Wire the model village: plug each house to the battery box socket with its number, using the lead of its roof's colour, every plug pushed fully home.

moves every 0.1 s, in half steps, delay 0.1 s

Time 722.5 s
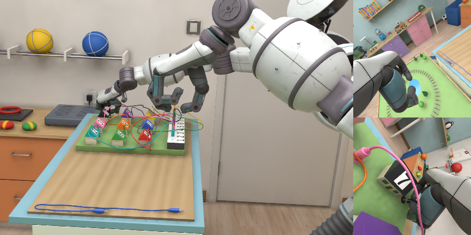C517 R423662798507584554401500514000t524544633i527570636m509556580e554583753 L504576501500600500600500492007t524462633i526422635m508446593e609574434

R501500492t501504499i501495498
R499498490t501505498i501494497
R499498490t501506498m500500499
R499498488t501507497i501493496
R499498488i501492496
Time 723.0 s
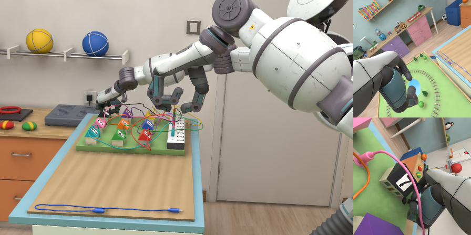C517 R423662795507584554401500514000t524544633i527570636m509556579e555583753 L504576501500600500600500492007t524462633i526422635m508446593e609574434

R500500486t501508497
R500500486
R501502488t501507497
Rt501508496i502491495
hold
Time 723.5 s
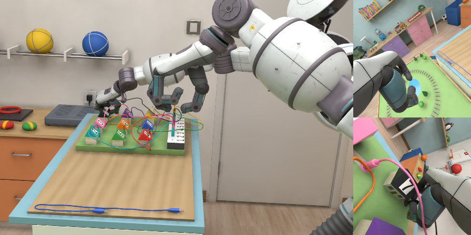C517 R423662792507584554401500514000t524544633i527571636m509556579e555583753 L504576501500600500600500492007t524462633i526422635m508446593e609574434

hold
hold
Rt502513494i503486492m500500501
Rt503520489i504480487
R502506500t503521489i503479487
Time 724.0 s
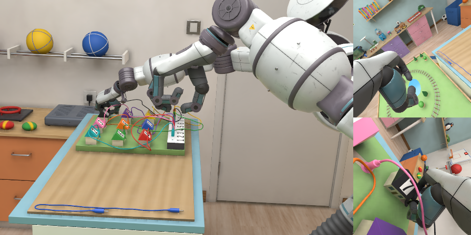C517 R423662792507584554401499514000t524544633i529571637m509556579e555583753 L504576501500600500600500492007t524462633i526422635m508446593e609574434

R502512500i502479486
R502516500m500500499
R504520500i504478486
R504520502
hold
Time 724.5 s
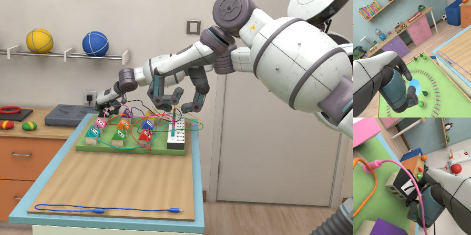C517 R423663792507584554401499514000t523545633i527571637m509556579e555584753 L504576501500600500600500492007t524462633i526422635m508446593e609574434

R504510502
R504506502
hold
hold
hold
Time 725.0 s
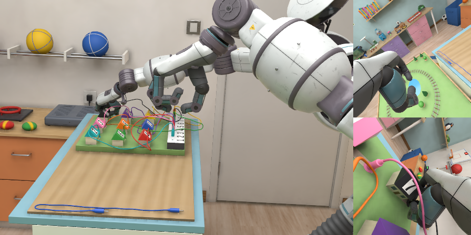C517 R423663792507584554401499514000t523545634i527571637m509556579e555584753 L504576501500600500600500492007t524462633i526422635m508446593e609574434

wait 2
R502504502t504519489i504480487m500500501
Rt503510494i502489492m500499506e496494498
Rt502500498i500501497m500499511
R504500502t501496500i499505499m500501510
R502488502t501495501i500505499m499501510
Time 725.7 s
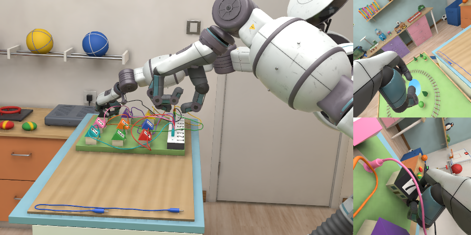C517 R423663792507584554401499514000t524545632i527573636m509554586e555583753 L504576501500600500600500492007t524462633i526422635m508446593e610574434

R500474502t500495501i499505500m499500507
R500466502t500498500i500501500
R500466502
R500478502m500500499
hold
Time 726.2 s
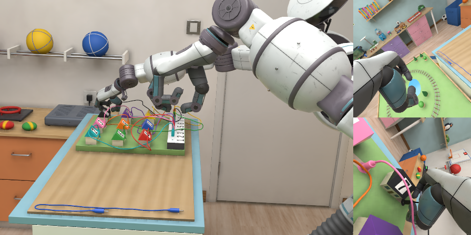C517 R424657793507584554401499514005t524540633i527577635m508554594e556580754 L504576501500600500600500492007t524462633i526422635m508446593e610574434

hold
hold
hold
R499500508t500503500i500496500
R500498514t500505500i500495500
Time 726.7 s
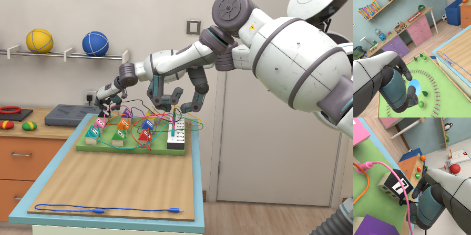C517 R424657793507584554401500514004t524540633i527576635m508555593e556580754 L504576501500600500600500492007t524462633i526422635m508446593e610574434

R501500512i501495500
Rt500503500i501495500
Rt500503500i501495500
R500500500t500503500i500495500
R500502500t500503500i500495500
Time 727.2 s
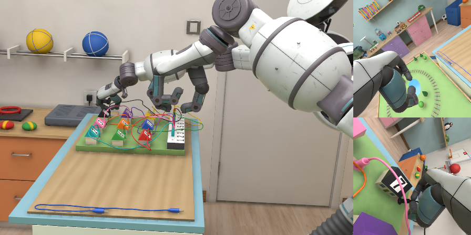C517 R424657795507584554401500514000t524546633i528568636m508554593e556580754 L504576501500600500600500492007t524462633i526422635m508446593e610574434

R500504500t500504500i500495499
R500510498t500504500i500499500
R500516498500500498500t500505500
R500520498t501505497i501493496m500500498
R500524498t503510494i503487493m500499496
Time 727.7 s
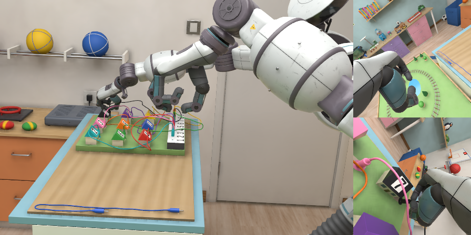C517 R424657794507584554401500514000t523548634i527568636m508555593e555581754 L505576501500600500600500492007t524462633i526422635m508446593e610574434

R502528500t504514491i504483490
R504532502m500500496
R504538504i500484491m501500496
R503538506m501500496
R505540507m500500496
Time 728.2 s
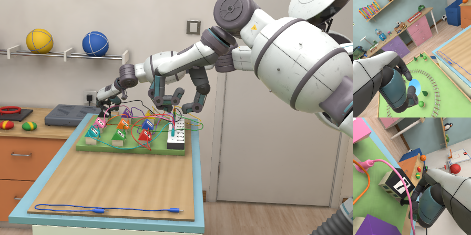C517 R423658794507584554401499514000t521546633i528567635m509554586e555582753 L505576501500600500600500492007t524462633i526422635m508446593e610574434

hold
Rm500500496
hold
Rm500500496
hold
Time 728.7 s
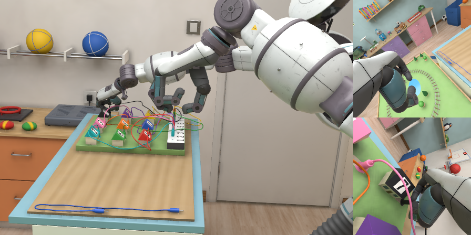C517 R423658794507584554401499514000t521546633i528567635m509554581e555582753 L505576501500600500600500492007t524462633i526422635m508446593e610574434

hold
R505544507m500502499
R507548507
R507548507
Re500506500
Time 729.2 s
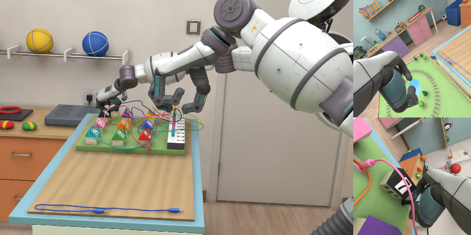C517 R423660793507584553401499514000t520546633i528567635m509556579e555583753 L505576501500600500600500492007t524462633i526422635m508446593e610574434

R507540507
hold
hold
hold
R505522507t506514494i502487493m500500501
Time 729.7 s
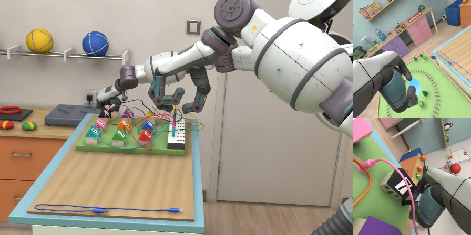C517 R424660793507584554401499514000t520546632i528567635m509556579e555582754 L505576501500600500600500492007t524462633i526422635m508446593e609574434

R505508507t505504497i500497497m500499506
R503504506t504493501i499509500m500501509
R502502504t503489502i497514501m500499511
R500494498t502488503i497515502m500499509
R499482492t500493500i498508500
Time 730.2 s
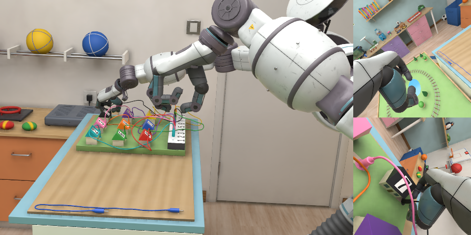C517 R424659794508584554401500514009t524537634i527579636m509555591e556581754 L504576501500600500600500492007t524462633i526422635m508446593e609574434

R499472488t500498499i499502500
R499464488t500503499i500497500
R499450492498498500500t500503499i500498499e509476509
R501438494498496502500t501507498i501494498m500500497e513470514
R508428483494492501500t500501500i500498500m499500500e524466521
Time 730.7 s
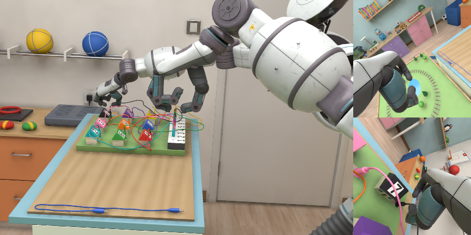C517 R424649792507584554401500512008t524538633i526579634m509554592e558576756 L504576501500600500600500492007t524462633i526422635m508446593e609574434

R515426461492490501500t500502499i500496499m500500499e533466524
R524446432490486499500t500496501i500501501m500500502e541474527
R533474407490484499500t500499501e543482527
R539498394488482499500m500500501
R539500390486482500500
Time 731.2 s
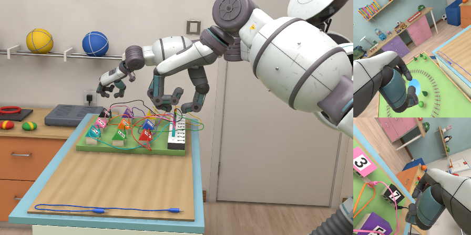C517 R430637774500588548400500500007t525538633i526578635m509554593e568571763 L504576501500600500600500492007t524462633i526422635m508446593e610574434

R539504390484480498500
R539502390482480498500e532498518
R539500390482478496500e525494513
R541502388482478496500e521496510
R539500388482476496500e517498508
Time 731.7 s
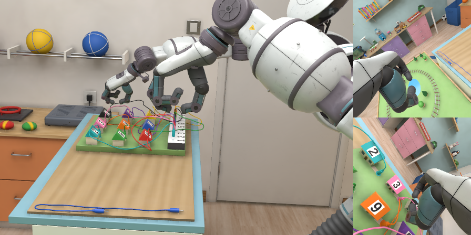C517 R439637746493593536402500482007t525538634i526578635m509554593e577570768 L504575501500600500600500492007t524462633i526422635m508446593e610573434

R539508390483476494500e511502505
R537504390481474494500e509502505
R537502390481474494500e506504503
R539502390481474492500e500504500
R537498390481474492500e494500497
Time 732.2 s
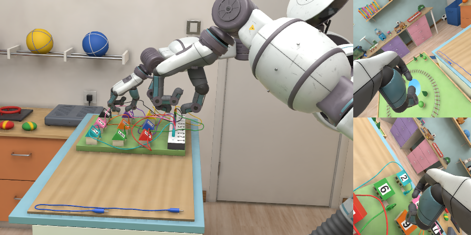C517 R449638717491598520408500461007t525538634i526578635m509554593e579571769 L504576501500600500600500492007t524462633i526422635m508446593e609574434

R539504388481472490500e489502495
R536504396483474490500
R522502430489482493500
hold
R500502496
